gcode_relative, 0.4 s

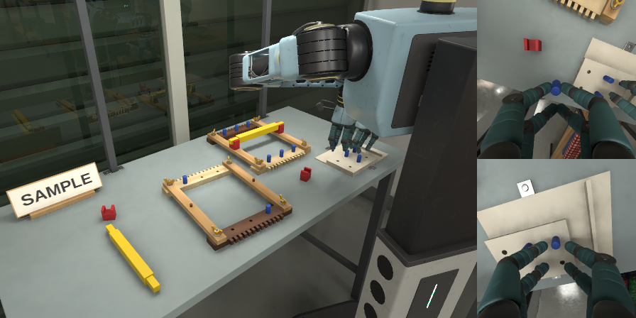R 374 -137 50, 0 0 -100, 17 -99 0, 24, tips 19 -20 131, 19 20 131, -19 20 131, -19 -20 131. L 282 9 124, 0 0 -100, 68 -74 0, 9, tips 19 12 131, 19 -14 131, -19 -5 131, -19 7 131. Base. Camera -563 597 641, 83 -25 -50, -29 -96 1

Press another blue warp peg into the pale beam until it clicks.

T1 G91 G1 X0.8 Y-0.2 Z-8.0 A0.2 B-0.3 C0.0 S23.6
T2 G91 G1 X-0.6 Y0.0 Z-0.5 A0.0 B0.0 C0.0 S0.0
